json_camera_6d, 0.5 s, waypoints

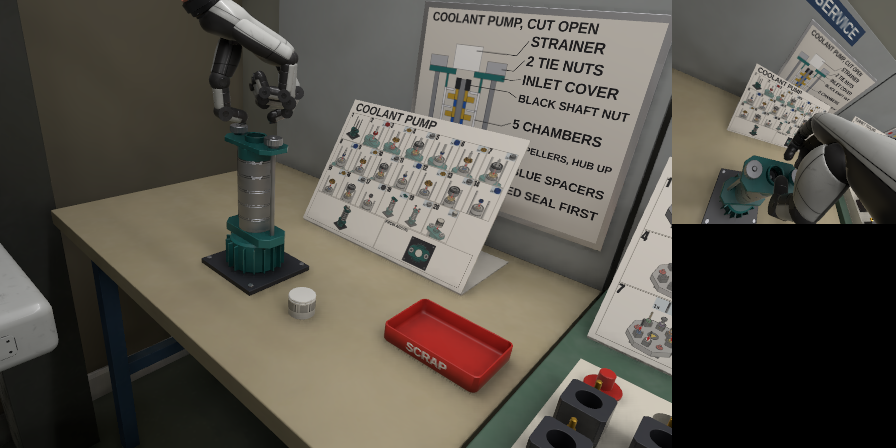R -129 -164 787, -6 91 41, 90 -13 41, 17, tips 24 40 154, 24 94 157, 9 62 105, -14 58 93, -30 55 84. Base. Camera 457, 7 -91 -41
{"arm": {"position": [-0.129, -0.164, 0.787], "rotation": [-0.427, -0.393, 0.815, 0.902, -0.125, 0.412], "gripper": 0.017, "thumb": [0.024, 0.040, 0.154], "index": [0.024, 0.094, 0.157], "middle": [0.009, 0.062, 0.105], "ring": [-0.014, 0.058, 0.093], "little": [-0.030, 0.055, 0.084]}, "base": [0.000, 0.000, 0.000]}

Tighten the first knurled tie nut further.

{"arm": {"position": [-0.156, -0.178, 0.810], "rotation": [-0.855, -0.266, 0.445, 0.514, -0.326, 0.793], "gripper": 0.017, "thumb": [0.023, 0.040, 0.154], "index": [0.024, 0.094, 0.156], "middle": [0.009, 0.062, 0.105], "ring": [-0.014, 0.058, 0.094], "little": [-0.030, 0.055, 0.084]}, "base": [0.000, 0.000, 0.000]}
